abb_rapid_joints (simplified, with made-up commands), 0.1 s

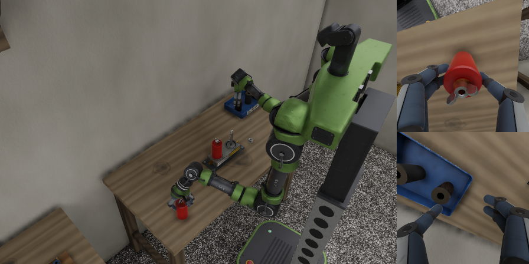R joints 16 25 76 -30 -74 -130, 633 -434 956, 1 0 -100, -44 90 -1, 77, tips 0 -47 146, 12 46 146, -12 46 147. L joints 12 -3 106 -30 -75 -132, 467 357 907, 0 0 -100, 50 87 0, 49, tips 0 34 145, 12 -33 146, -12 -32 146. Torso joints 728. Base. Camera -148 1029 2304, 42 -57 -70, -81 -58 -2
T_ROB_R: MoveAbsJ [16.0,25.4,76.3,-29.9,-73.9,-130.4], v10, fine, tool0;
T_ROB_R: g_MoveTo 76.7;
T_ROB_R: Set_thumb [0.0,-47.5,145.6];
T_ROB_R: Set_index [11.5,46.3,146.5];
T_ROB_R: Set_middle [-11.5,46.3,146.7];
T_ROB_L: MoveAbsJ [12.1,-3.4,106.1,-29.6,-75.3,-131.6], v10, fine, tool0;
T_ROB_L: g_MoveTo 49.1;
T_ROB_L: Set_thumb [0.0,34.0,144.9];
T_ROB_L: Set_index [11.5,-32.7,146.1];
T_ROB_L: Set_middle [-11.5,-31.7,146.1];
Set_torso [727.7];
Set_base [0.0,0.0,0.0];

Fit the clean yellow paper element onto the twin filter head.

T_ROB_R: MoveAbsJ [9.7,19.1,89.8,-28.4,-79.7,-135.3], v600, fine, tool0;
T_ROB_R: g_MoveTo 77.8;
T_ROB_R: Set_thumb [0.0,-48.2,145.6];
T_ROB_R: Set_index [11.5,46.2,146.4];
T_ROB_R: Set_middle [-11.5,46.2,146.6];
T_ROB_L: MoveAbsJ [12.1,-3.4,106.1,-29.6,-75.4,-131.6], v10, fine, tool0;
T_ROB_L: g_MoveTo 34.3;
T_ROB_L: Set_thumb [0.0,14.1,140.5];
T_ROB_L: Set_index [11.5,-15.7,142.1];
T_ROB_L: Set_middle [-11.5,-12.6,141.2];
Set_base [0.0,-0.2,0.0];
